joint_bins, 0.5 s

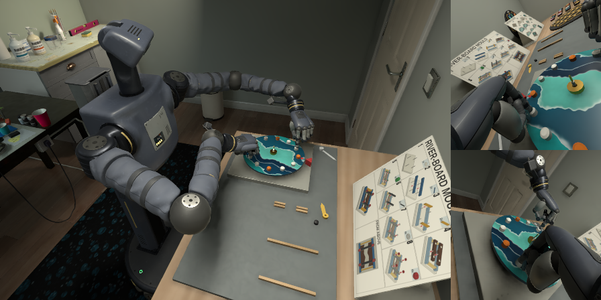R joints 86 19 -96 124 30 -60 78, 421 125 79, 17 28 -94, 67 67 32, 0, tips 21 44 80, 17 50 125, 6 44 74, -10 40 66, -22 39 60. L joints 63 58 -59 88 114 -55 -45, 593 230 79, 11 -30 -95, -47 82 -31, 0, tips 21 -44 80, 17 -48 125, 6 -44 74, -10 -40 66, -22 -39 60. Torso joints 638. Base. Camera 609 -623 742, -28 72 -64, 95 32 -5

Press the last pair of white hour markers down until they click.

125 128 127 125 125 130 127 0 128 128 128 128 127 128 128 128 128 128 128 128 128 128 128 126 126 128 124 128 128 125 0 128 128 128 128 127 128 128 128 128 128 128 128 128 128 128 127 128 128 128
